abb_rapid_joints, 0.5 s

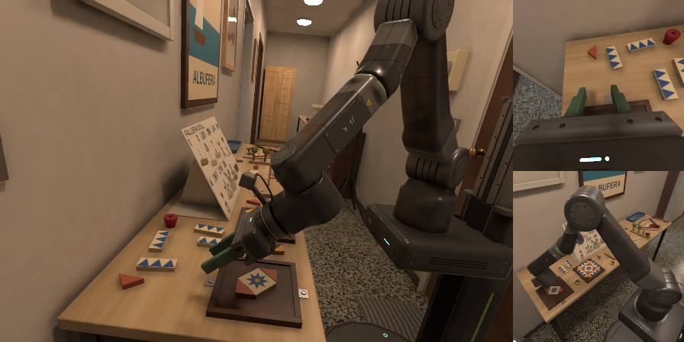R joints -36 51 80 104 -29 105, 625 296 79, 75 -5 -66, -8 -100 -2, 43. Torso joints 509. Camera 560 724 389, 0 -96 -29, -100 -3 9
MoveAbsJ [-35.8,51.0,79.9,103.6,-29.3,104.5], vmax, fine, tool0;
g_MoveTo 42.6;
Set_torso [508.7];

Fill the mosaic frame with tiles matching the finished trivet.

MoveAbsJ [-29.2,59.3,61.5,116.8,-29.9,85.2], vmax, fine, tool0;
